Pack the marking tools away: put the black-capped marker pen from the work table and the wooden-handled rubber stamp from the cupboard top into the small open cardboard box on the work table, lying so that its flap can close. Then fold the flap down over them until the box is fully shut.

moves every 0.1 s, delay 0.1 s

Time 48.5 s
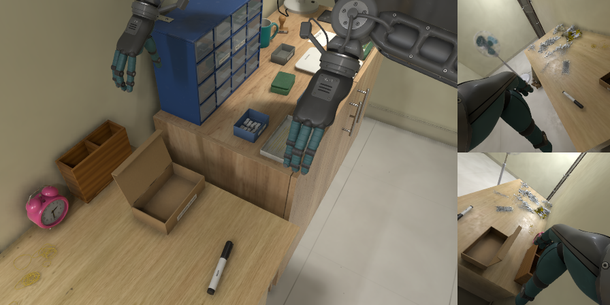C546 R443632443500600500448500414096t515488623i521606624m504606625r487607622e485515512 L531620370500600500553500585096t515512623i521394624m504394625r487393622e623580344

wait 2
Ri501500500r500489501
Ri502500500m501500500r500458494
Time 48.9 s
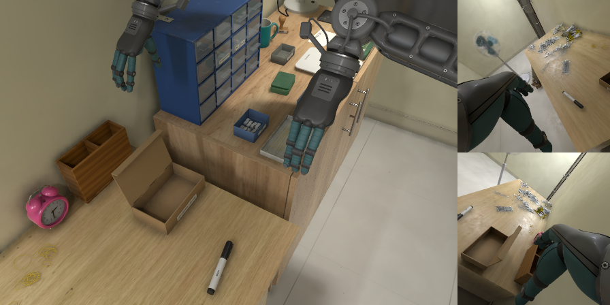C546 R443632443501600500448500414096t515488623i521606624m504606625r487604622e485515512 L531620370500600500553500585096t515512623i521394624m504394625r487393622e623580344

Rm502500500r502437467
Rm502500500r503451448
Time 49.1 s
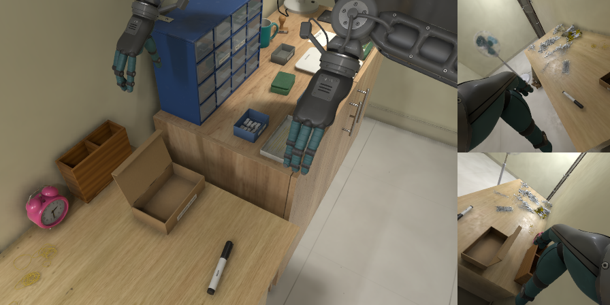C546 R443632443501600500448500414096t515488623i523605624m505606625r488560612e485515512 L531620370500600500553500585096t515512623i521394624m504394625r487393622e623580344

Ri501500500r502480459
Rr501497481
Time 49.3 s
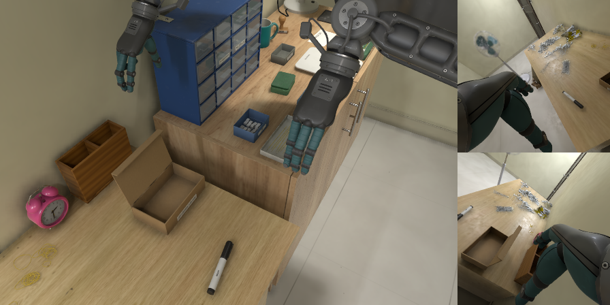C546 R443632443501600500448500414096t515488623i523606624m506606625r490540580e485515512 L531620370500600500553500585096t515512623i521394624m504394625r487393622e623580344

Rr500499493
Rr500500495
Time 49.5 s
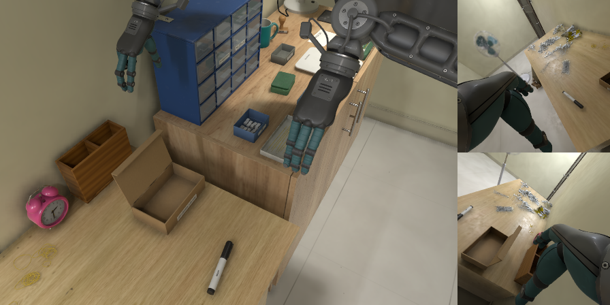C546 R443632443501600500448500414096t515488623i524605624m506606625r490540571e485515512 L531620370500600500553500585096t515512623i521394624m504394625r487393622e623580344

Rr500501496 B500504500
B500516501
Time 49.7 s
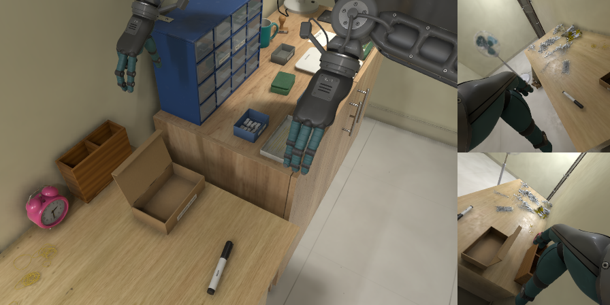C546 R443632443500600500448500414096t515488623i524605624m506606625r490540567e485515512 L531620370500600500553500585096t515512623i521394624m504394625r487393622e623580343

B500531502
B500545503
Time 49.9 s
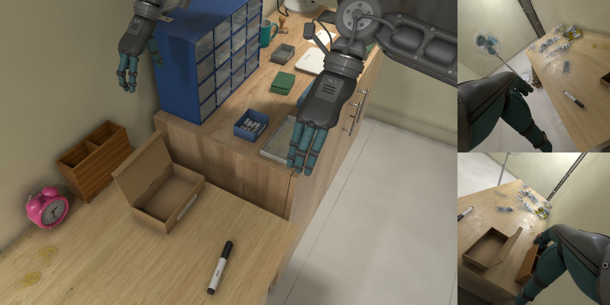C546 R446632441500600500448500414096t515488623i524605624m506606625r490540566e487515511 L534620368500600500553500585096t515512623i521394624m504394625r487393622e625580342

B500554504
B500559504
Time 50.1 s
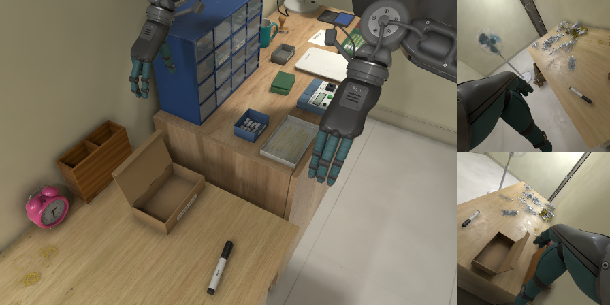C546 R458632432501600500449500414096t515488623i524605624m506606625r490540566e500515502 L546620360500600500552500585096t515512623i521394624m504394625r487393622e638580335

B501559504
B501554504
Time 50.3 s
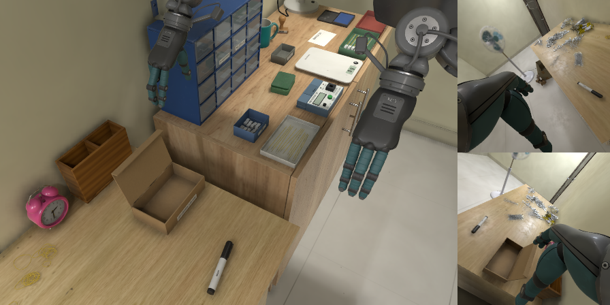C546 R469633425501600500449500414096t515488623i524605624m506606625r490540566e510515495 L558620353500600500551500586096t515512623i521394624m504394625r487393622e650580328

B500544503
B500530502
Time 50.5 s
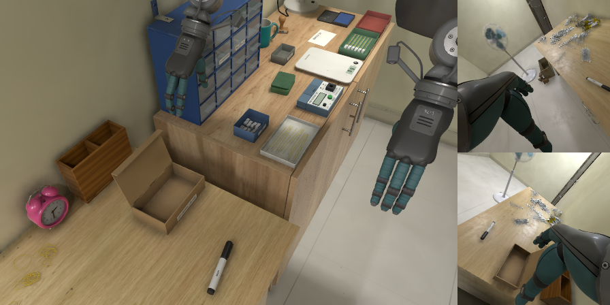C546 R477633419501600500450500414096t515488623i524605624m506606625r490540566e515515492 L566620348500600500551500586096t515512623i521394624m504394625r487393622e655580325

B501515501
hold
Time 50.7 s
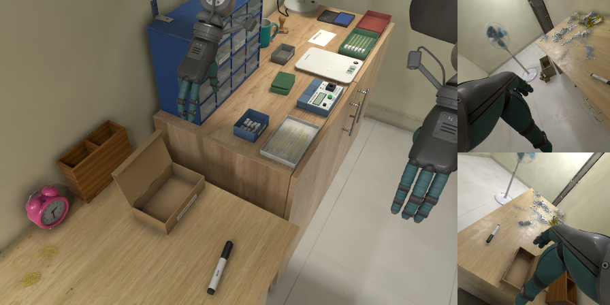C546 R482633416501600500450500413096t515488623i524605624m506606625r490540566e521515487 L571620345500600500551500586096t515512623i521394624m504394625r487393622e662580322

hold
hold
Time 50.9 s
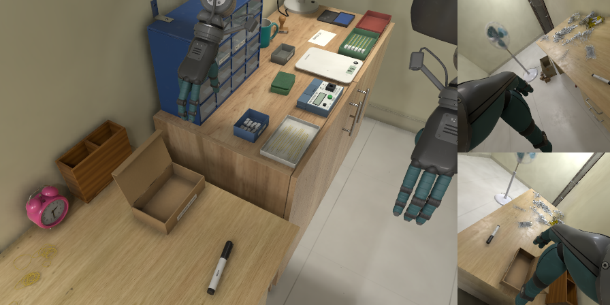C546 R481632416500600500450500413096t515488623i524605624m506606625r490540566e522515487 L570620345500600500551500586096t515512623i521394624m504394625r487393622e663580321

hold
hold
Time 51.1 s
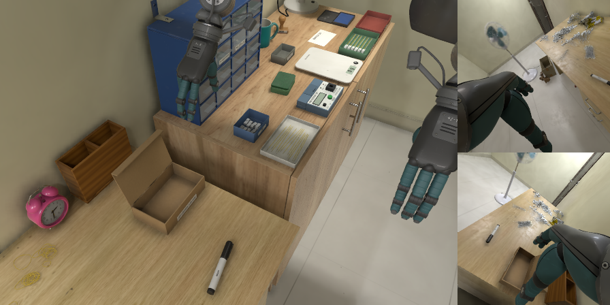C546 R481632416500600500450500413096t515488623i524605624m506606625r490540566e522515487 L570620346500600500551500586096t515512623i521394624m504394625r487393622e663580321

hold
R510518508500508500500t500502501i500497501m500498500
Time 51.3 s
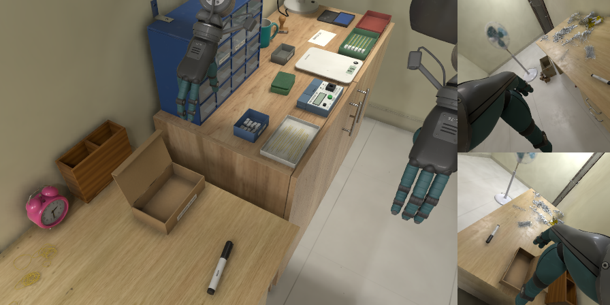C546 R481632416500600500450500413096t515488623i524605624m506606625r490540566e522515487 L570620345500600500551500586096t515512623i521394624m504394625r487393622e663580321

R519536514500515500500t500512501i500485501m500488500
R522547513500518500500t500511501m500488500
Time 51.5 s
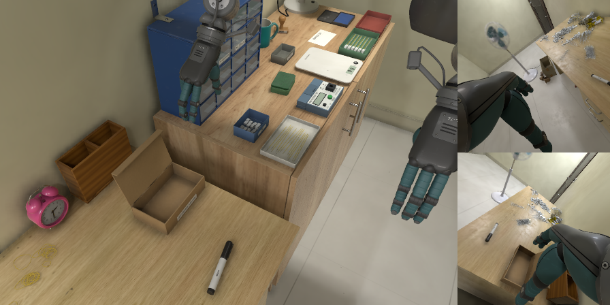C546 R484637418501600500444500417096t515489624i524603625m506605625r490540566e521516488 L570620345500600500551500586096t515512623i521394624m504394625r487393622e663580321

R517549507500519500500t500513501i500489500m500488500
R514550500500519500500t500512500i500490500m500488500e474554504
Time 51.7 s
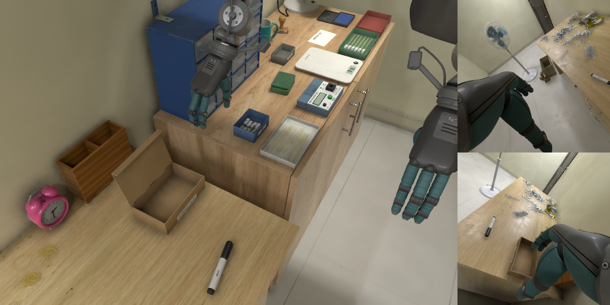C546 R489650421501600500430500428076t515500625i524590626m506594625r490540566e514530493 L570620345500600500551500586096t515512623i521394624m504394625r487393622e663580321

R513551495500519500500t500512500i500489500m500488500
R511550489500519501500t500511500i500490500m500488500
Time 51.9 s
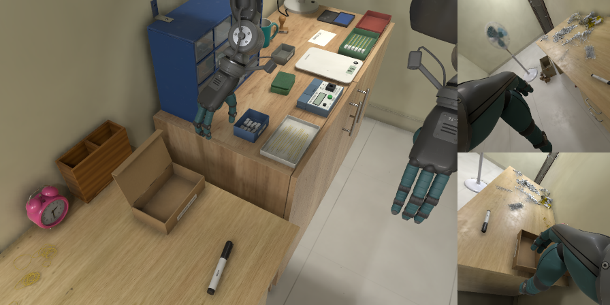C546 R491658420501600500423500436064t515507625i524585626m506587625r490540566e511535493 L570620345500600500551500586096t515512623i521394624m504394625r487393622e663580321

R510548484500519501500t500511500i500490500m500488500
R509544478500518501500t500510500i500495500m500495500
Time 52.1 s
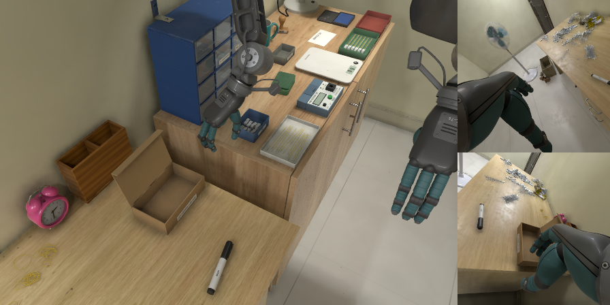C546 R493669418500600499415500447051t515513625i524578626m506580625r490540566e507551494 L570620345500600500551500586096t515512623i521394624m504394625r487393622e663580321

R508541473500518500500t500502500i500496500m500495500
R508536466500518500500t500503500
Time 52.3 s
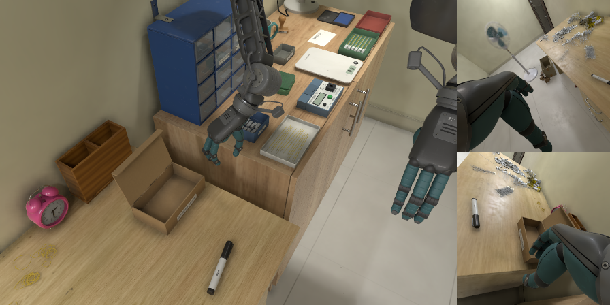C546 R495678413500600500409500459040t515519625i524574626m506575625r490540566e507571496 L570620345500600500551500586096t515512623i521394624m504394625r487393622e663580321

R508531460500518500500t500503499i500496499m500497499
R508524454500519500500t500502500i500499500m500499500
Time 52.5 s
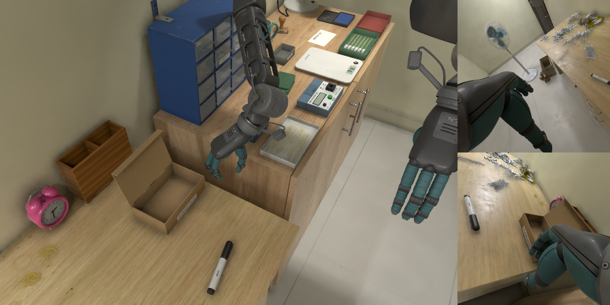C546 R496685405501600500404500472038t515520625i524573626m506573625r490540566e511591495 L570620345500600500551500586096t515512623i521394624m504394625r487393622e663580321

R508517450500519501500
R508509448500518501500i500501500
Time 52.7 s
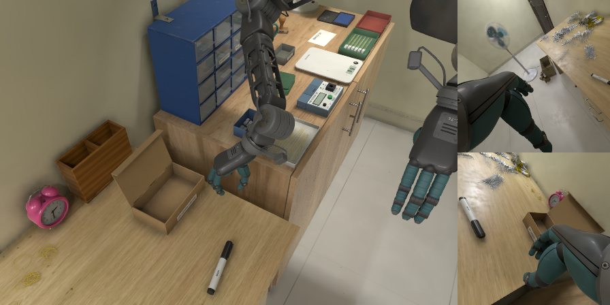C546 R498691393500600500401500489036t515521625i524572626m506573625r490540566e519614483 L570620345500600500551500586096t515512623i521394624m504394625r487393622e663580321

R507503447500518501500e519538441
R506496447500519500500e517527438
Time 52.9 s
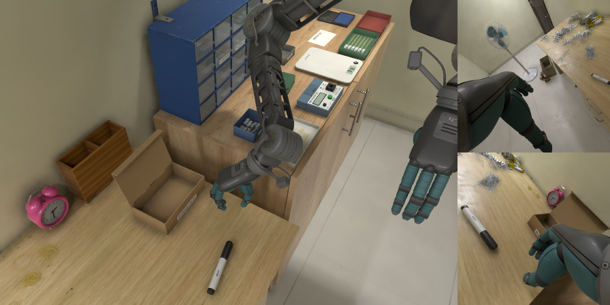C546 R500692382500600500400500503036t515521625i524572625m506573625r490540566e523623471 L571620345500600500551500586096t515512623i521394624m504394625r487393622e663580321

R505491448500519500500
R506488449500518501500
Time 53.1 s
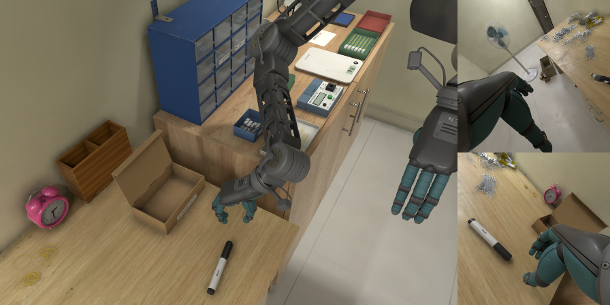C546 R501690373501600500401501513036t515521625i524572625m506573625r490540566e525626464 L570620345500600500551500586096t515512623i521394624m504394625r487393622e663580321

R505487452500517501500
R503491468499512500500
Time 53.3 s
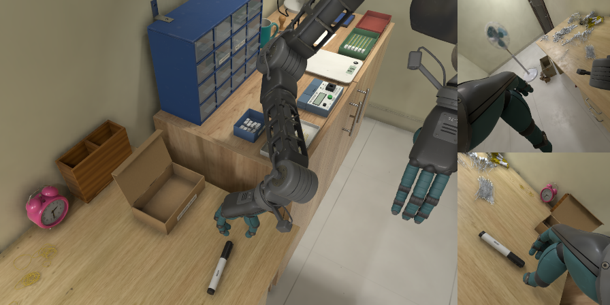C546 R502688362500600500403500526036t515521625i524572625m506573625r490540566e529628450 L571620345500600500551500586096t515512623i521394624m504394625r487393622e663580321

R501496488
hold
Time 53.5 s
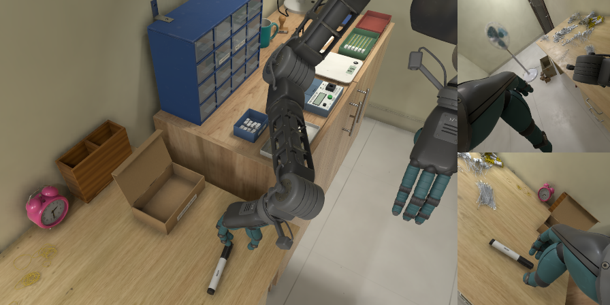C546 R503686356500600500406500533036t515521625i524572625m506573625r490540566e533628440 L571620345500600500551500586096t515512623i521394624m504394625r487393622e663580321

hold
hold
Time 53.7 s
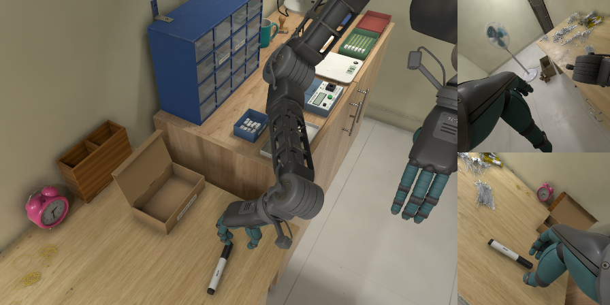C546 R502686357500600500406500533036t515521625i524572625m506573625r490540566e533628440 L570620345500600500551500586096t515512623i521394624m504394625r487393622e663580321

hold
R489508494
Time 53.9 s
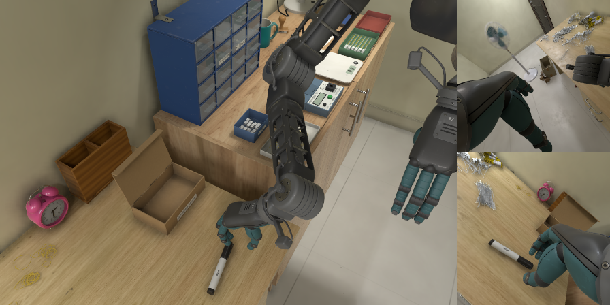C546 R502686357500600500406500533036t515521625i524572625m506573625r490540566e533628440 L570620345500600500551500586096t515512623i521394624m504394625r487393622e663580321

R479516488
R476519484500499500500
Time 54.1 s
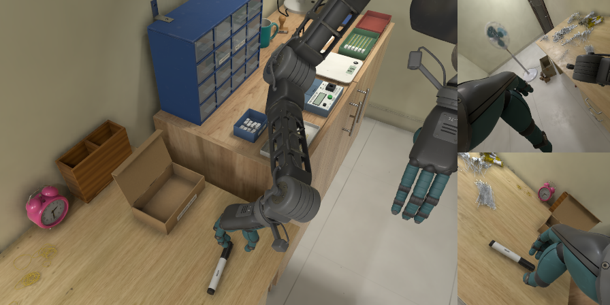C546 R500688355500600500406500533036t515521625i524572625m506573625r490540566e533628438 L571620345500600500551500586096t515512623i521394624m504394625r487393622e663580321

R479518486t500502500m500499500
R487519492t500507499i500498500m500497499r500500499
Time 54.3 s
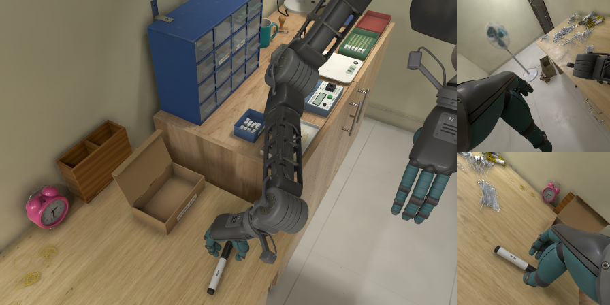C546 R495692352501600500405501533036t515521625i524572625m506573625r490540566e534627434 L570620345500600500551500586096t515512623i521394624m504394625r487393622e663580321

R494519497t500503500m500498500r500500501
R499520500t500505499i500498500m500498500r500500499
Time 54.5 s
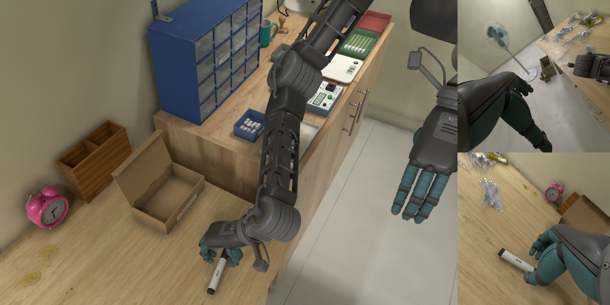C546 R492696350501600500405501533031t515525624i524571625m506571625r490540566e535626430 L570620345500600500551500586096t515512623i521394624m504394625r487393622e663580321

R500518500t500498500r500500501
R500511500t500498500
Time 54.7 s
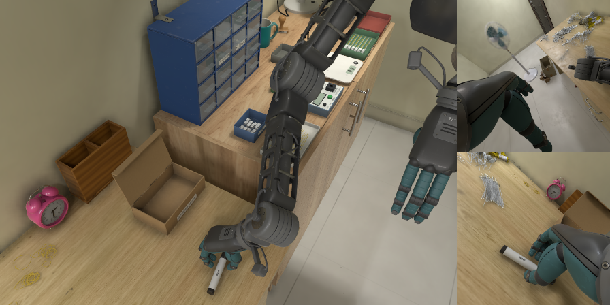C546 R492701350500600500405500532029t515526624i524570625m506570625r490540566e536626428 L570620345500600500551500586096t515512623i521394624m504394625r487393622e663580321

hold
R500500500
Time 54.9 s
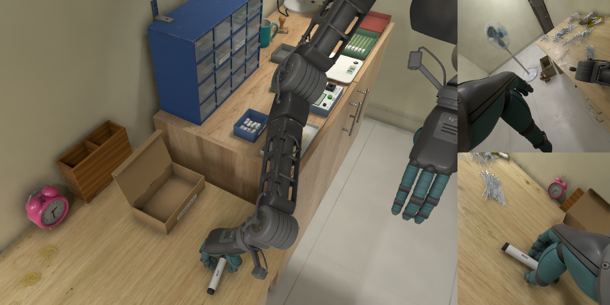C546 R492702350500600500405500532030t515524624i524570625m506569625r490540566e537626427 L571620345500600500551500586096t515512623i521394624m504394625r487393622e663580321

Rt500504500i500495500m500495500
Ri500490500
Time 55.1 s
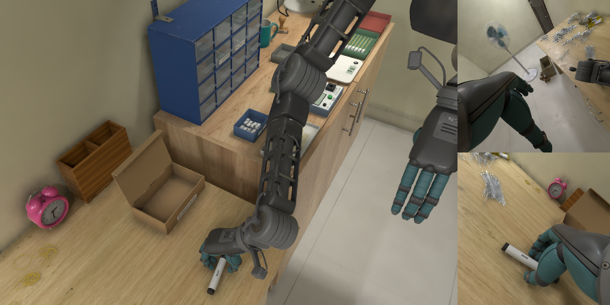C546 R492702350500600500405500532030t515524624i524570625m506569625r490540567e537626427 L570620345500600500551500586096t515512623i521394624m504394625r487393622e663580321

Rt500504500i500495500m500495500
Rt500504500i500495500m500495500
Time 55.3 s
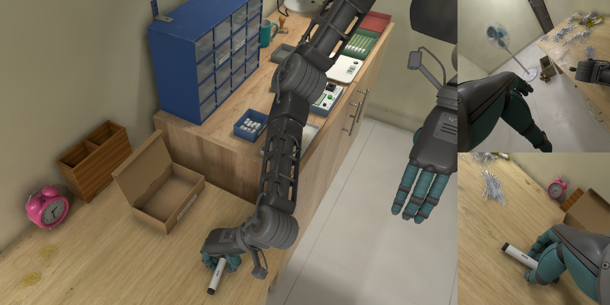C546 R492702350500600500405500532022t515527624i524563625m506565625r490540567e537626427 L570620345500600500551500586096t515512623i521394624m504394625r487393622e663580321

Rt500504500
Rt500504500
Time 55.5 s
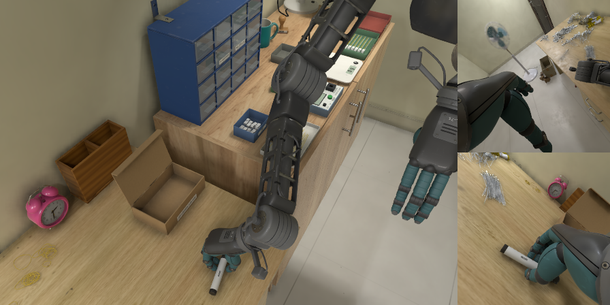C546 R492702350500600500405500533017t515530624i524562625m506562625r490540567e537626427 L570620345500600500551500586096t515512623i521394624m504394625r487393622e663580321

Rt500503499i500498499m500498499r500500499
Rt501511497i499494498m500495498r500500497
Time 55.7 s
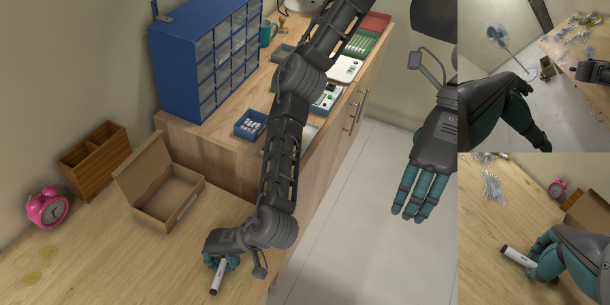C546 R492702350500600500405500532015t515531624i524561626m506561625r490540567e537626427 L570620345500600500551500586096t515512623i521394624m504394625r487393622e663580321

Rt501517494i498491497m500491496
Rt501516495m500492497r500500497
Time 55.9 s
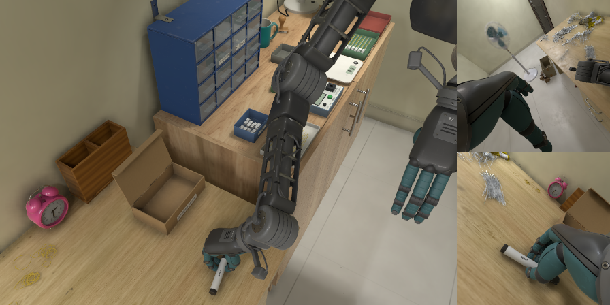C546 R492702350500600500405500532013t515532624i524560625m506560625r490540565e537626427 L571620345500600500551500586096t515512623i521394624m504394625r487393622e663580321

Rt501515495r500500497
Rt501513496r500500497
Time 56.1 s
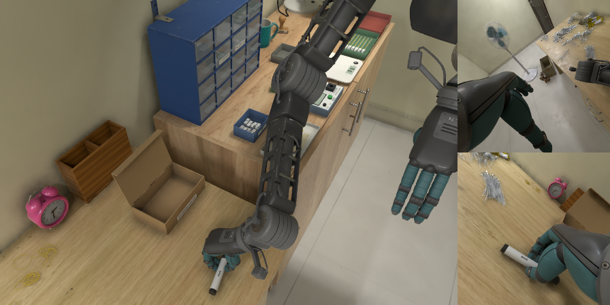C546 R492702350500600500405500533012t515533624i523560625m506560625r490540562e537626427 L570620345500600500551500586096t515512623i521394624m504394625r487393622e663580321

Rt501512496i499493498m499494497r500500497
R500496500t501511497m499494498r500500497
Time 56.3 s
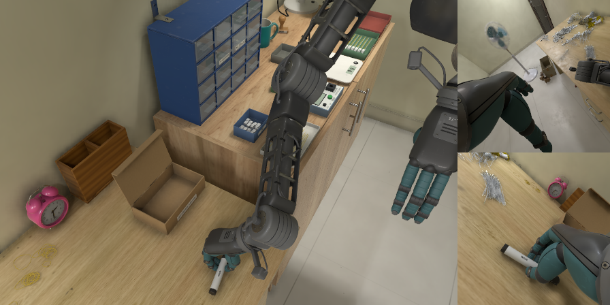C546 R492702350500600500405500533012t515533624i523559625m506560625r490540561e537626427 L570620345500600500551500586096t515512623i521394624m504394625r487393622e663580321

R500480500t501510497i500494498m500495498e490497507
R497465503500499500500r500501497
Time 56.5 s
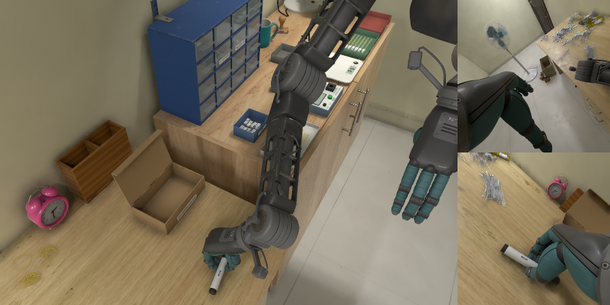C546 R492699350500600500405500532012t515532624i523559625m506560625r490540559e535626429 L571620345500600500551500586096t515512623i521394624m504394625r487393622e663580321

R487464515500496500500t501509497i499495498
R479473528501493500500i499496499
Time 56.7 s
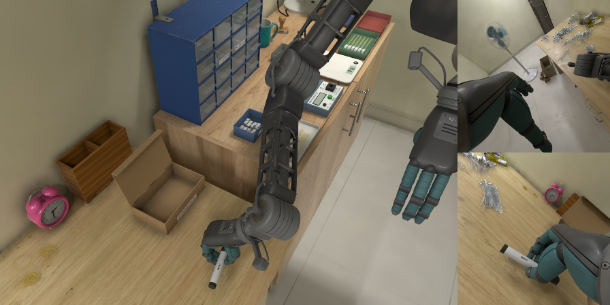C546 R490691352500600499405500530012t515532624i524559625m507560625r490541557e531625434 L570620345500600500551500586096t515512623i521394624m504394625r487393622e663580321

R475481537501492500500t500509498m499496499r500501499
R475485538500492500500i499495499r500502499
